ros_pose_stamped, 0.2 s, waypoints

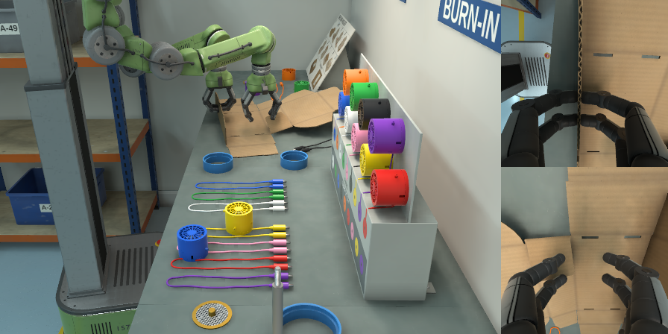R 525 -68 58, 1 13 -99, -100 2 -1, 55, tips 18 -36 147, 18 35 146, -18 36 146, -18 -37 147. L 408 59 37, 3 0 -100, 100 -2 3, 0, tips 18 1 126, 18 -14 129, -18 -14 129, -18 1 128. Base. Camera 217 -1596 608, 16 89 -43, 98 -18 -2
right_pose: {position: {x: 0.5250, y: -0.0675, z: 0.0579}, orientation: {x: -0.698, y: 0.713, z: 0.042, w: 0.047}}
right_gripper: {position: 0.0554}
right_thumb: {thumb_x: 0.0184, thumb_y: -0.0360, thumb_z: 0.1466}
right_index: {index_x: 0.0184, index_y: 0.0354, index_z: 0.1463}
right_middle: {middle_x: -0.0184, middle_y: 0.0355, middle_z: 0.1464}
right_ring: {ring_x: -0.0184, ring_y: -0.0367, ring_z: 0.1468}
left_pose: {position: {x: 0.4083, y: 0.0587, z: 0.0373}, orientation: {x: 0.715, y: 0.699, z: 0.010, w: 0.011}}
left_gripper: {position: 0.0000}
left_thumb: {thumb_x: 0.0185, thumb_y: 0.0009, thumb_z: 0.1264}
left_index: {index_x: 0.0184, index_y: -0.0139, index_z: 0.1286}
left_middle: {middle_x: -0.0184, middle_y: -0.0143, middle_z: 0.1287}
left_ring: {ring_x: -0.0184, ring_y: 0.0006, ring_z: 0.1282}
base: {forward: 0.0000, left: 0.0000, turn_left: 0.000}

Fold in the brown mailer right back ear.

right_pose: {position: {x: 0.5093, y: -0.0717, z: 0.1003}, orientation: {x: -0.697, y: 0.713, z: 0.052, w: 0.049}}
right_gripper: {position: 0.0556}
right_thumb: {thumb_x: 0.0184, thumb_y: -0.0364, thumb_z: 0.1466}
right_index: {index_x: 0.0184, index_y: 0.0355, index_z: 0.1463}
right_middle: {middle_x: -0.0184, middle_y: 0.0355, middle_z: 0.1463}
right_ring: {ring_x: -0.0184, ring_y: -0.0366, ring_z: 0.1459}
left_pose: {position: {x: 0.4081, y: 0.0584, z: 0.0348}, orientation: {x: 0.715, y: 0.699, z: 0.010, w: 0.011}}
left_thumb: {thumb_x: 0.0185, thumb_y: -0.0051, thumb_z: 0.1232}
left_index: {index_x: 0.0184, index_y: 0.0071, index_z: 0.1136}
left_middle: {middle_x: -0.0184, middle_y: 0.0057, middle_z: 0.1154}
left_ring: {ring_x: -0.0184, ring_y: -0.0177, ring_z: 0.1135}
